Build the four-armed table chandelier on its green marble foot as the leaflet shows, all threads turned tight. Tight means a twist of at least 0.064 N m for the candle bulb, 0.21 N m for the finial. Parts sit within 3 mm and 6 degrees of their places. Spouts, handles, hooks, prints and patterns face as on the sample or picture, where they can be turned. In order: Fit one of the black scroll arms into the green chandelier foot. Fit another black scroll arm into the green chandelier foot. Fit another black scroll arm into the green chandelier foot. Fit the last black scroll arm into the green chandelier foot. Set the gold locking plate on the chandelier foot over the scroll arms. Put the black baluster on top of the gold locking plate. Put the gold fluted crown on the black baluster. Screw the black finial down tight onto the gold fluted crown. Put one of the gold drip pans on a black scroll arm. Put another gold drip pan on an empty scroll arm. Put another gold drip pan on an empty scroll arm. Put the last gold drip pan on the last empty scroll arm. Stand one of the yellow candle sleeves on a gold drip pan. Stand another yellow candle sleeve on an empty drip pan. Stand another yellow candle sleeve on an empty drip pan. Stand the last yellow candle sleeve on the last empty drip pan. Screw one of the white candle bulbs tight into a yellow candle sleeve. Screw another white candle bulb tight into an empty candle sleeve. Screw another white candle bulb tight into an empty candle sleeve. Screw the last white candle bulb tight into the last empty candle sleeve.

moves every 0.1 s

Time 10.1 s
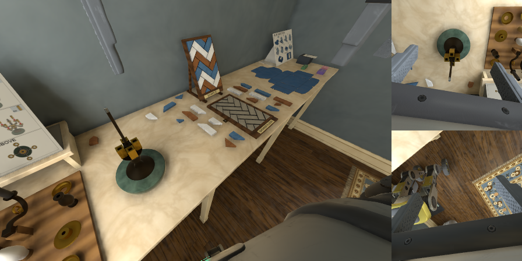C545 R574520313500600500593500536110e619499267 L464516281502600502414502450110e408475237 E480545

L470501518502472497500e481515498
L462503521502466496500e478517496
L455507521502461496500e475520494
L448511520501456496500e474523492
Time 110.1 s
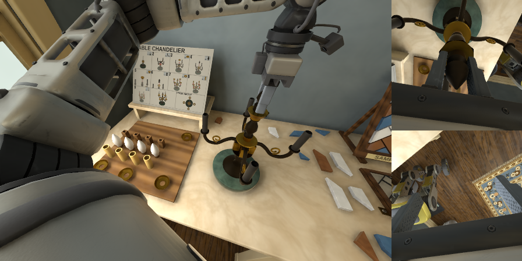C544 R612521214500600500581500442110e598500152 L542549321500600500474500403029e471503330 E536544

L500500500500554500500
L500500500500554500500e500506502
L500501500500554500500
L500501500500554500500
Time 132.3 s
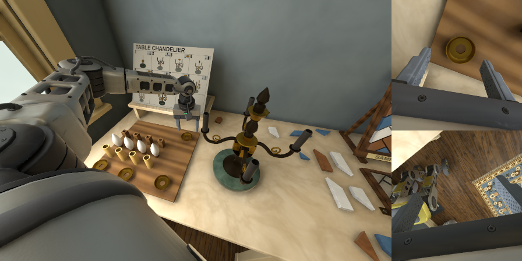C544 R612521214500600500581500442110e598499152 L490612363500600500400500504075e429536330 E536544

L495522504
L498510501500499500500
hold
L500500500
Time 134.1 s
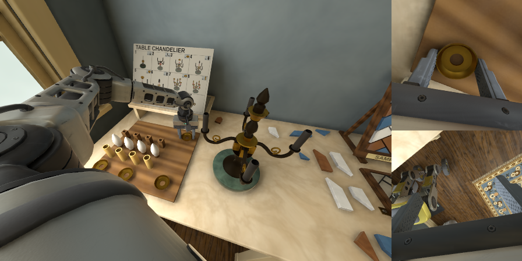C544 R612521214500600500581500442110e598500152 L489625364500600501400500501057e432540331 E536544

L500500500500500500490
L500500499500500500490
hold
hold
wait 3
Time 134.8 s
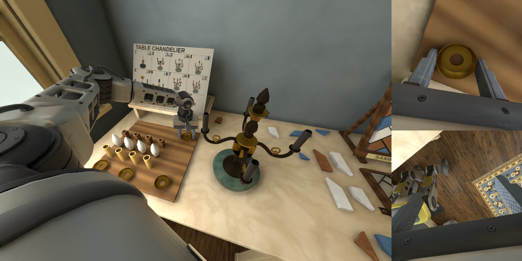C544 R612521214500600500581500442110e598500152 L489625364500600501400500501057e432540331 E536544

L500492500
L502482500
L506470499
L511460498
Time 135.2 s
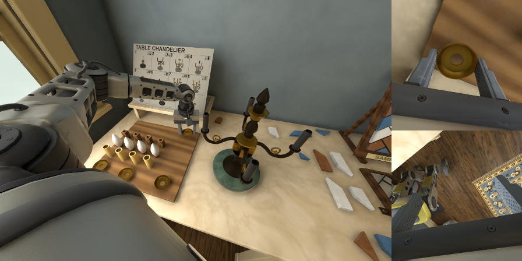C544 R612521214500600500581500442110e598500152 L491615364500600501400500501057e431537331 E536544

L518455496
L524456495
L528458494
L531460492e521483506
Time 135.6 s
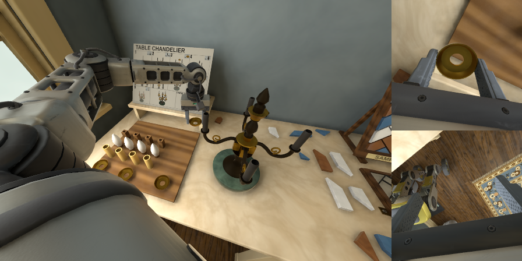C544 R612521214500600500581500442110e598499152 L502595362500600501400500501057e435532333 E536544

L533462491
L534463491
L535465490
L535466488
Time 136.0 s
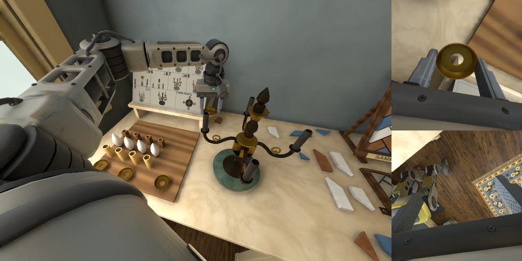C544 R612521214500600500581500442110e598499152 L517579358500600501400500501057e447524335 E536544

L536466486
L536467485
L535468482
L534470480
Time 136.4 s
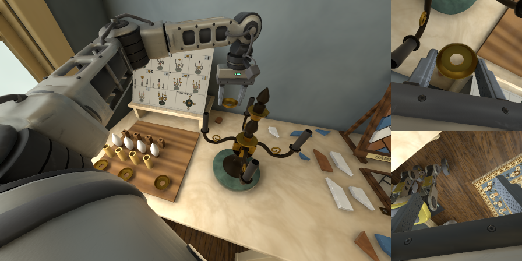C544 R612521214500600500581500442110e598499152 L533564350500600501400500501057e461518335 E536544

L535471477
L535473474e533484491
L535477471e533482488
L535480469e533487487
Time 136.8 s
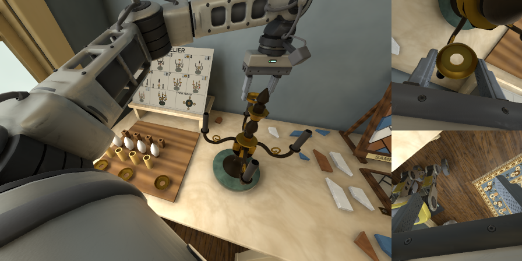C544 R612521214500600500581500442110e598499152 L549553339500600501400500501057e476511331 E536544

L534484467e533491486
L534488465e533491483
L535492464
L536497464
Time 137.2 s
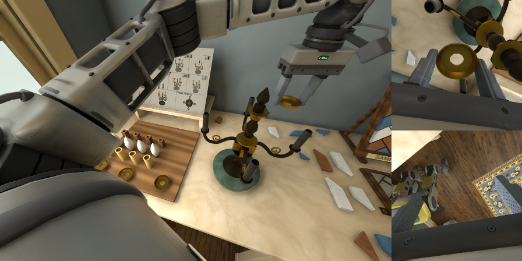C544 R612521214500600500581500442110e598499152 L562548325499600501400499501057e492507324 E536544

L534504465
L530511469
L519514480
L509514491
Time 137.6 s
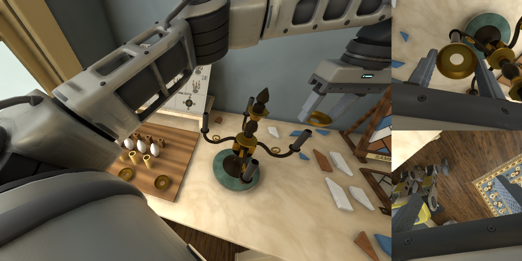C544 R612521214500600500581500442110e598499152 L575553312500600501400500501057e504508317 E536544

L503509497
hold
hold
hold
L500506501
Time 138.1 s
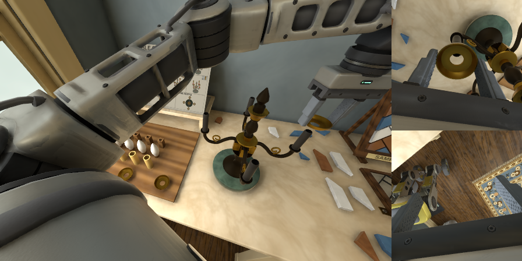C544 R612521214500600500581500442110e598499152 L576554312500600501400500501057e505510316 E536544

L500512501
L500514500
L500514500
L500514500
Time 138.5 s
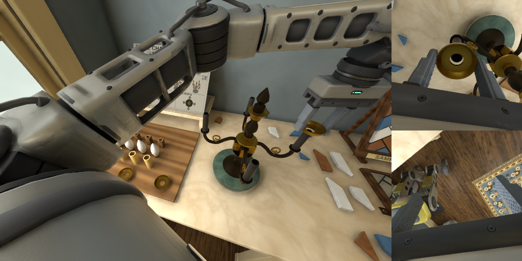C544 R612521214500600500581500442110e598499152 L576560312500600501400500501057e505512318 E536544

L500515500
L500520500
L500525500
L500526500
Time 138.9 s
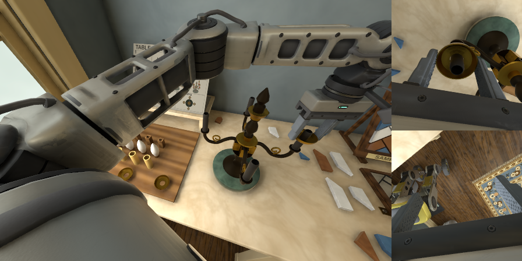C544 R612521214500600500581500442110e598499152 L576569312500600501400500501057e504517319 E536544

L500524500
L500518500
L500511500
L500505500
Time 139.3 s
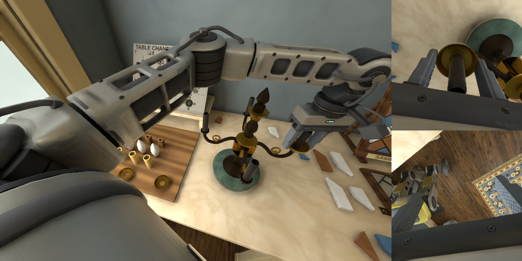C544 R612521214500600500581500442110e598499152 L576577312500600501400500501057e504521320 E536544

hold
hold
L500500500499500500519
hold
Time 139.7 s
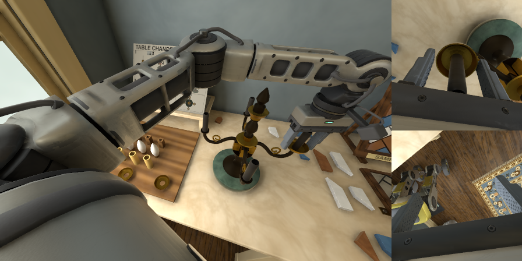C544 R612521214500600500581500442110e598499152 L576578312500600500400500501076e504521320 E536544

hold
hold
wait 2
L499492500
L499482499
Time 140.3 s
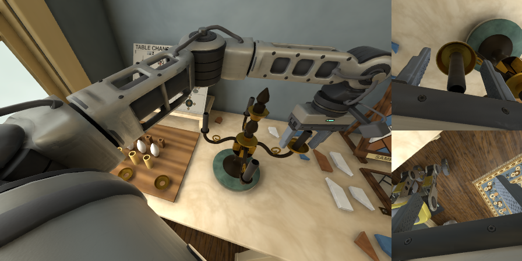C544 R612521214500600500581500442110e598499152 L576575312500600500400500501076e504520320 E536544

L497469497500501500500
L492459494499502500500
L481459488498502500500
L471468481498502500500
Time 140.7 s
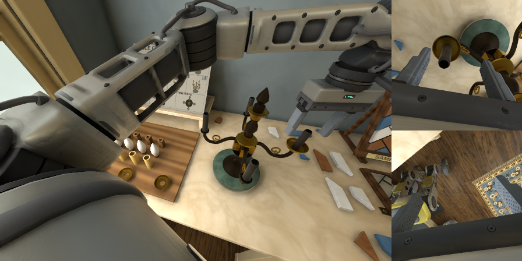C544 R612521214500600500581500442110e598499152 L570559308500600498400500504076e500512321 E536544

L462485478498502500500e471487515
L456500477497503501500e466495518
L453511480496503501500e464503519
L452517485496503501500
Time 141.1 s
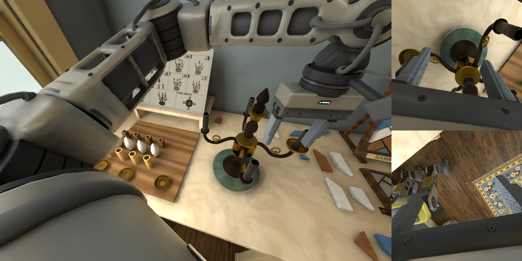C544 R612521214500600500581500442110e598500152 L551559298500600494400501508076e486510328 E536544

L452521492496503501500
L452523498496503501500
L453524502496503501500
L454526504497503501500
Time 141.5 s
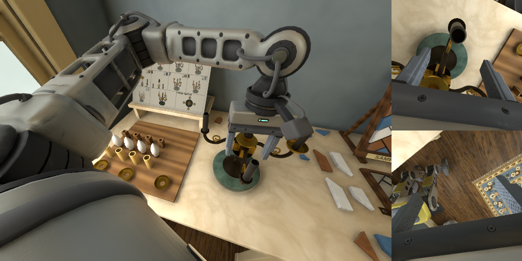C544 R612521214500600500581500442110e598500152 L530569297499599489401501513076e468516334 E536544

L455527505497503501500
L455528506496504501500
L456529506496504501500
L457529505497503501500e454516494
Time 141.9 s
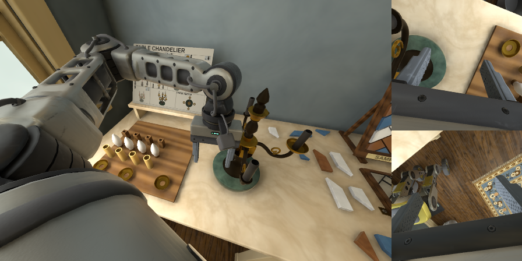C544 R612521214500600500581500442110e599500152 L510582300498599484402501518076e447526335 E536544

L457529505497503501500e452514490
L457530505497503501500e453515486
L458531505497503502500e456513484
L459532505497503501500
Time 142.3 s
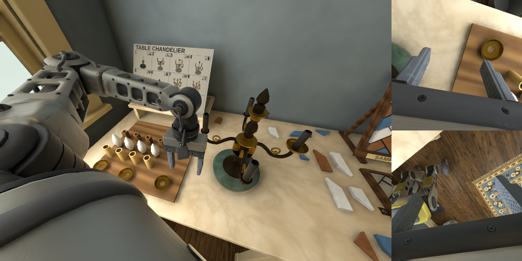C544 R612521214500600500581500442110e599500152 L491596301496598479403500522076e426532329 E536544

L459532505498503501500
L460533504498503501500
L463534504498502501500
L467533504498502501500
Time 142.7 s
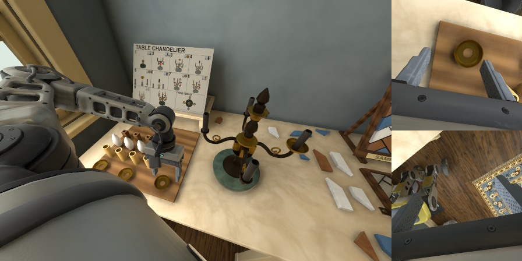C544 R612521214500600500581500442110e598499152 L474611303494597476403501526076e410535318 E536544

L477526503
L488518501
L495509501
hold
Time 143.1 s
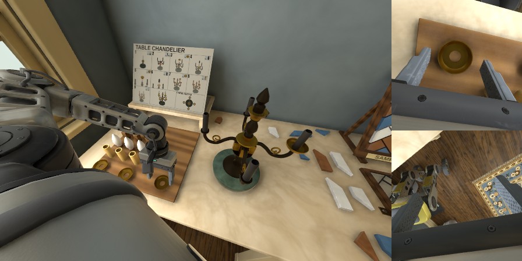C544 R612521214500600500581500442110e598499152 L469617303494597475404500527076e406536314 E536544

L500500500
hold
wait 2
L501507500
L501514500
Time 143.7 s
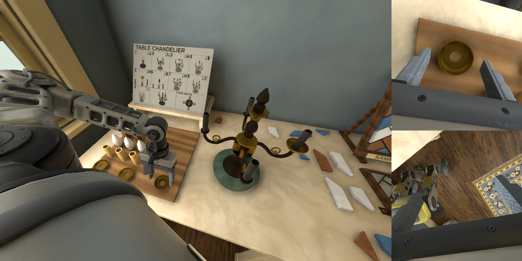C544 R612521214500600500581500442110e598500152 L469619303493597475404500527076e406536315 E536544

L501515500500500501500
L501512500
L500507500
hold
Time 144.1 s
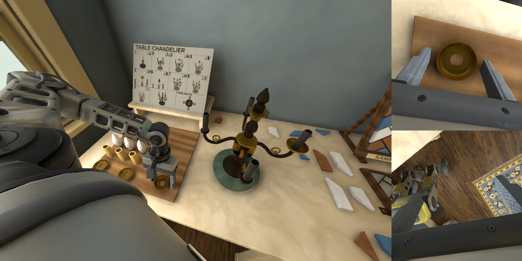C544 R612521214500600500581500442110e598499152 L469624303493597475404499527076e409538317 E536544

hold
hold
L500500500500500500460
L500500500500500500460
L500500500500500500460
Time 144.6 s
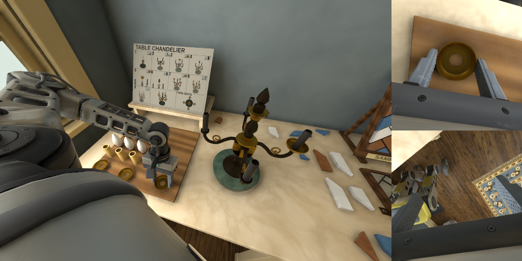C544 R612521214500600500581500442110e598499152 L469624303493597476404499527057e409538317 E536544

L500500500500500500490
L500500500500500500490
L500500500500500500490
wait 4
L501492501
L502482504
L506470511500498500500
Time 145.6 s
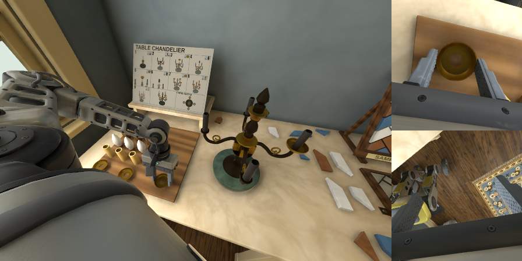C544 R612521214500600500581500442110e598499152 L469620304493597476404500527057e408537316 E536544

L511461518500496500500
L515457522499494500500
L517457525499493500500
L519458527500492500500
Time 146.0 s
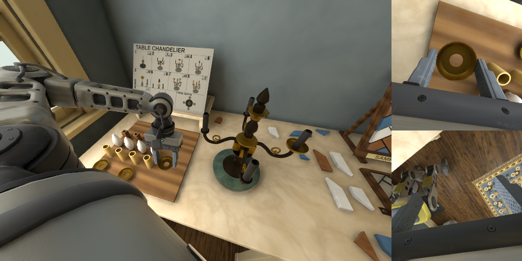C544 R612521214500600500581500442110e598499152 L475602314495597475402500519057e408534317 E536544

L520458527500491500500e514490513
Re500499499 L522459528500490500500e517488514
L523461528500490500500e520489514
L524462527500490500500e521489514
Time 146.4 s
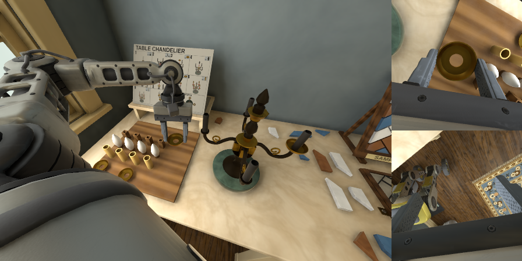C544 R612521214500600500581500442110e598500152 L485584326499597474400500504057e415530323 E536544

L526462526500489500500
L529463525500489500500
L531464524500489500500
L534467523500489500500
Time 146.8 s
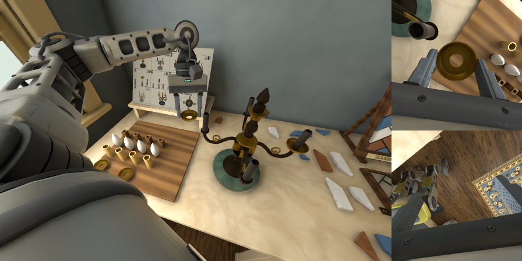C544 R612521214500600500581500442110e598499152 L495569336503596474401500490057e428524329 E536544

L538469522501489500500
L542473519501489500500
L545476517501489500500e544484507
L547480514500489500500e546484504
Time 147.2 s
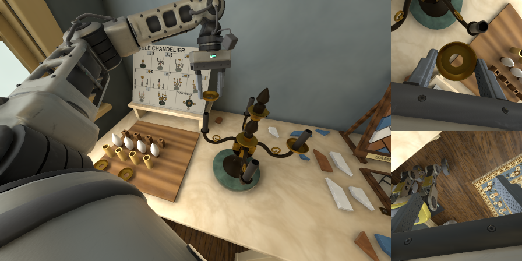C544 R612521214500600500581500442110e598499152 L513555346507597475404500473057e446517334 E536544

L549484513500490499500e548486501
L551489511501491499500
L552493510501492500500
L551500508501492500500
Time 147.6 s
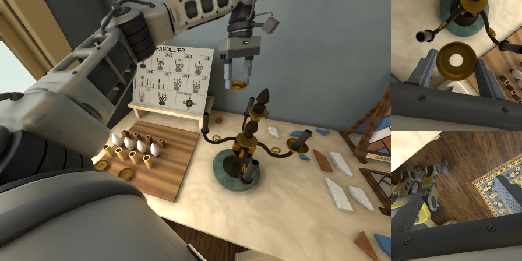C544 R612521214500600500581500442110e598499152 L538548352511596476410499457057e469512333 E536544

L546508507501493500500
L530514505
L515516503500499499500
L505511502500499499500
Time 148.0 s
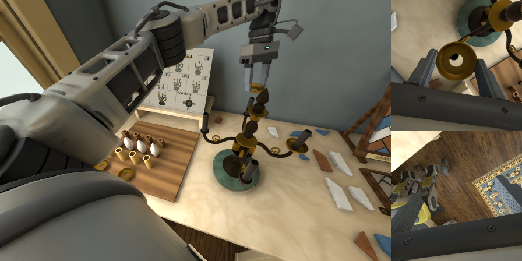C544 R612521214500600500581500442110e598499152 L551552354512597477412499452057e484514330 E536544

hold
hold
hold
L499506500
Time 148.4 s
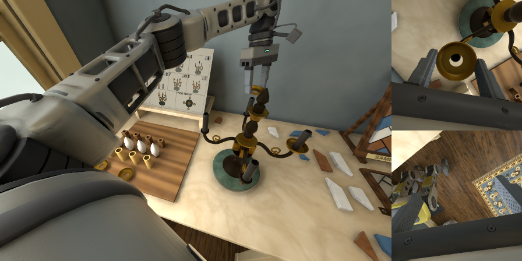C544 R612521214500600500581500442110e598499152 L552554354513597477413500451057e484515330 E536544

L499512500
L500515500500500501500
L500515500
L500514500
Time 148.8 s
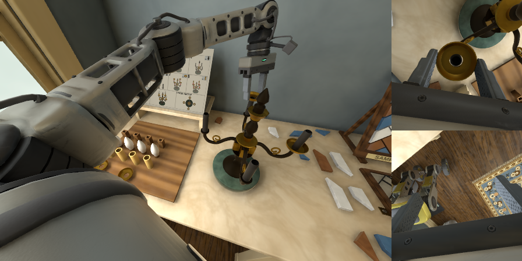C544 R612521214500600500581500442110e598499152 L552561354512597477413499451057e483518331 E536544

L499515500
L500520500
L500525500
L500526500
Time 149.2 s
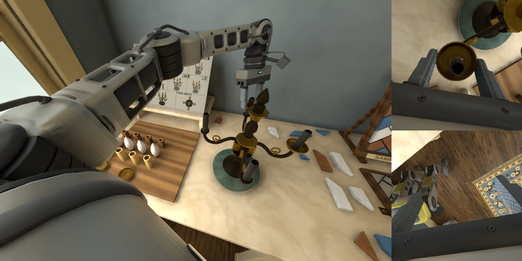C544 R612521214500600500581500442110e598499152 L552569354512597477413499451057e482522332 E536544

L500524500
L500518500
L500511500
L500505500
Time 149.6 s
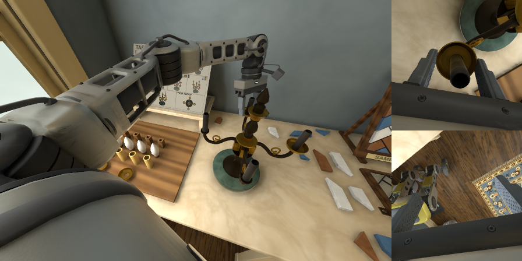C544 R612521214500600500581500442110e598499152 L552577354512597477413499451057e481526333 E536544

hold
hold
L500501500500500500518
hold
hold
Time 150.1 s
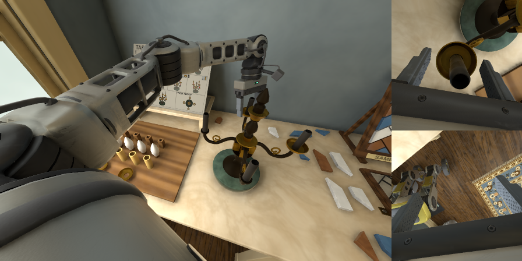C544 R612521214500600500581500442110e598499152 L552577354512597477413499451074e481526333 E536544

hold
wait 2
L500492500
L499482500
L497468499
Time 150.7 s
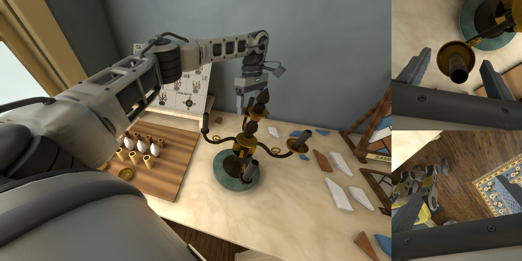C544 R612521214500600500581500442110e598499152 L552574354512597477413499451075e481524333 E536544

L493458499501500500500
L484455498502500501500
L473461496
L461477494501500501500e460486506
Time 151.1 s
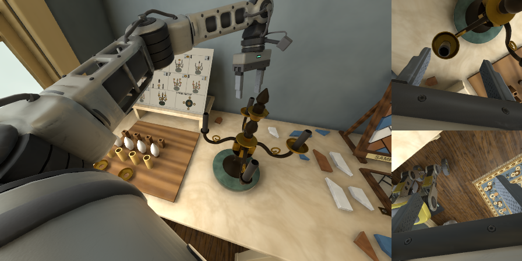C544 R612521214500600500581500442110e598499152 L546557353511597479413500451075e475516333 E536544

L453494493502500501500
L451509491502500501500
L453518489502500501500
L455523487502500502500
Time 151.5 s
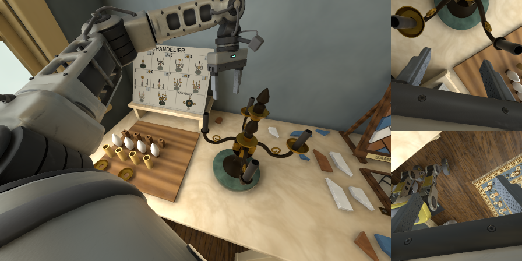C544 R612521214500600500581500442110e598499152 L524557348510598483413501451075e451516335 E536544

L456525486502500502500
L457525485502500502500
L457525484
L457525483502500502500
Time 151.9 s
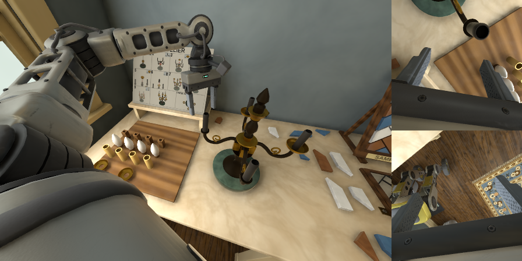C544 R612521214500600500581500442110e598499152 L505568341508599486413500451075e431522331 E536544

L457523483503500502500
L457521483502500501500
L456521483502501502500
L455520482502500502500
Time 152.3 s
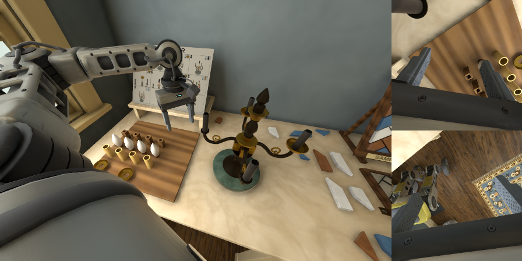C544 R612521214500600500581500442110e598499152 L485578334506599491413500451075e413528320 E536544

L455518482502500502500
L455518482502500502500
L455519483502500502500
L455519483502500501500e469512450
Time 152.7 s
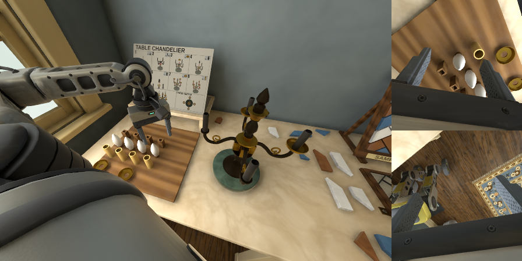C544 R612521214500600500581500442110e598499152 L465587325503600494413500451075e396533302 E536544

L455520483502500501500e471513445
L456522483502500502500e476508444
L458524484502500502500e483505445
L460527485502500501500
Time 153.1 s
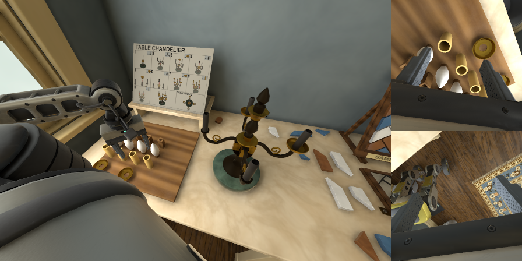C544 R612521214500600500581500442110e598499152 L446596317502600497413500451075e386537277 E536544

L463531486502500501500
L469537488
L477539492501500501500e499500482
L486531495501500501500
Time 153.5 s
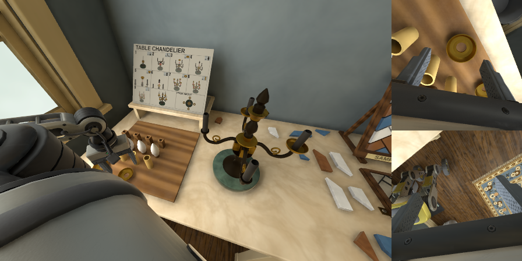C544 R612521214500600500581500442110e598499152 L432612312501600499413500451075e384536262 E536544

L494520498501500501500
L498510499
hold
hold
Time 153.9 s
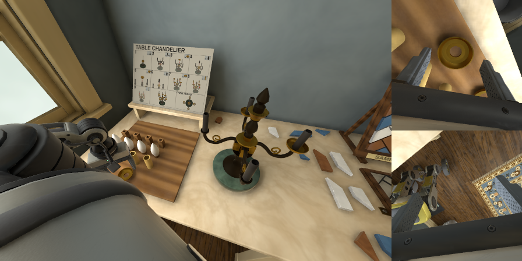C544 R612521214500600500581500442110e598499152 L431618311500600500413500451075e384536263 E536544

hold
L501507501
L501514501
L501515501
